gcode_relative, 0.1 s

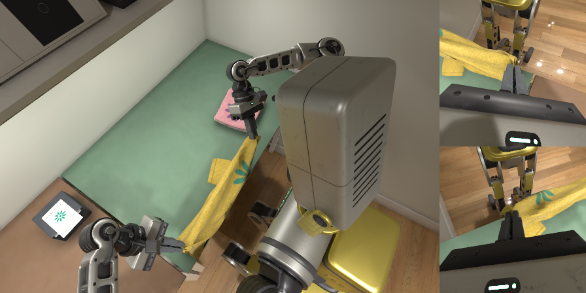R 295 -163 977, -55 33 -77, 17 94 28, 2. L 279 239 954, -53 -37 -77, -23 93 -28, 3. Base. Camera 137 228 1595, 31 -41 -86, -81 -58 -2

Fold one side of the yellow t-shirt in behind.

T1 G91 G1 X-1.8 Y-0.8 Z-0.8 A-0.2 B2.1 C0.2 S0.0
T2 G91 G1 X-1.4 Y0.7 Z-0.8 A0.0 B2.0 C0.0 S0.0
